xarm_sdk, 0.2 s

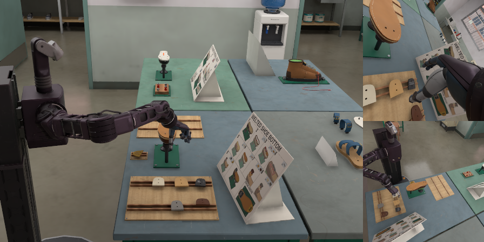R 553 -238 192, 7 -11 -99, 88 48 0, 77, tips 13 -5 104, 20 84 105, 5 84 105, -9 34 55, -18 33 50. Base. Camera 137 -1671 970, 26 87 -41, 96 -27 2
arm.set_servo_cartesian([552.8, -237.8, 192.1, 179.7, 7.5, 118.8])
arm.set_gripper_position(807)
arm.move_thumb(12.9, -5.2, 104.2)
arm.move_index(19.8, 83.6, 105.4)
arm.move_middle(5.4, 84.3, 105.3)
arm.move_ring(-8.5, 34.0, 55.3)
arm.move_little(-17.6, 33.0, 49.6)
base.move(0.0, 0.0, 0.0)

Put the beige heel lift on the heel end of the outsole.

arm.set_servo_cartesian([556.0, -240.7, 166.9, 179.6, 9.6, 128.5])
arm.set_gripper_position(813)
arm.move_thumb(12.8, -5.2, 104.1)
arm.move_index(19.9, 83.9, 105.6)
arm.move_middle(5.4, 84.2, 105.3)
arm.move_ring(-8.6, 34.1, 55.0)
arm.move_little(-18.1, 33.0, 49.0)
base.move(0.0, -0.1, 0.0)
